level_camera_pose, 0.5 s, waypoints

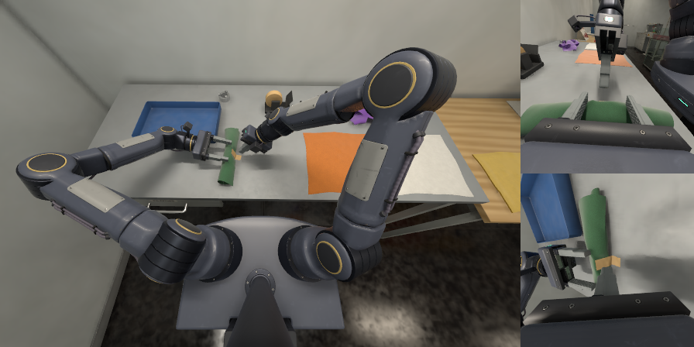R -72 579 399, -64 77 6, 76 64 -8, 0. L -132 579 396, 97 24 -9, -9 0 -100, 70. Base. Head 0 63. Camera 1489, 0 89 45, 100 0 0
R482645350436577506576564492000 L467645349597524491491500400070 B500500500 E500500

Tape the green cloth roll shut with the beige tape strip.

L474645346597524492491500400070 E497496
